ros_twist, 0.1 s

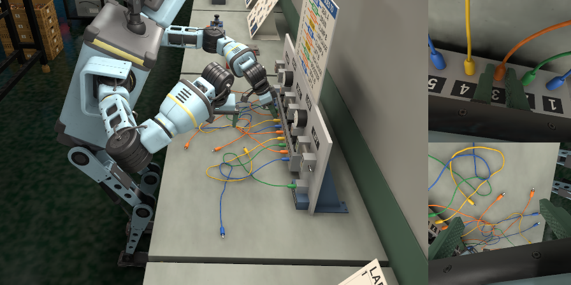R 405 -343 238, 0 34 -94, -100 0 0, 110. L 662 -7 65, 49 -1 -87, 2 100 0, 18. Base. Camera 387 -1339 912, 1 80 -60, 100 0 2

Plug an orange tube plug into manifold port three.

right_twist: {linear: {x: 0.000, y: 0.000, z: 0.000}, angular: {x: 0.00, y: 0.00, z: 0.00}}
right_gripper: {position: 0.110}
left_twist: {linear: {x: 0.000, y: 0.000, z: 0.000}, angular: {x: 0.00, y: 0.00, z: 0.00}}
left_gripper: {position: 0.028}
cmd_vel: {linear: {x: -0.003, y: 0.001}, angular: {z: 0.00}}
